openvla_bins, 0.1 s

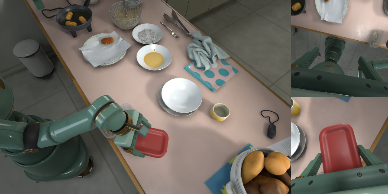R -4 149 587, 49 52 70, -22 85 -48, 97. L -333 -303 494, -1 51 86, 58 70 -41, 110. Camera 697, 1 -51 -86

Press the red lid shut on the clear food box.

122 123 131 128 122 115 202 128 128 128 128 128 128 255
